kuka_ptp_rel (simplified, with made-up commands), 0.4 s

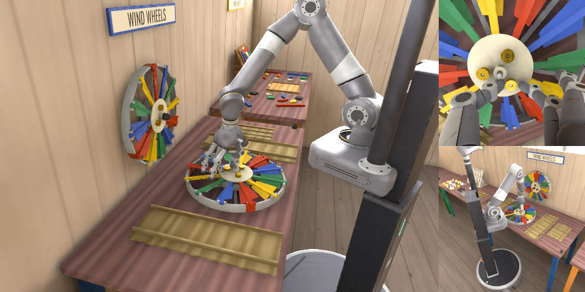R joints -3 35 38 120 -47 41 -25, 439 271 882, 1 2 -100, 18 98 2, 29, tips 0 -28 174, 30 95 176, 0 24 178, -30 94 176. Torso joints 770. Base. Camera -291 1060 1520, 62 -63 -46, -70 -71 2

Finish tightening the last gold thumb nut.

PTP_REL {A1 4.36, A2 2.85, A3 5.66, A4 -0.78, A5 -6.11, A6 4.02, A7 -29.44}
GRIP(31.6)
SET_thumb({thumb_x 0.0, thumb_y 0.5, thumb_z 1.0})
SET_index({index_x 0.0, index_y 23.0, index_z -13.5})
SET_middle({middle_x 0.0, middle_y 1.8, middle_z 0.1})
SET_ring({ring_x 0.0, ring_y 23.0, ring_z -13.0})
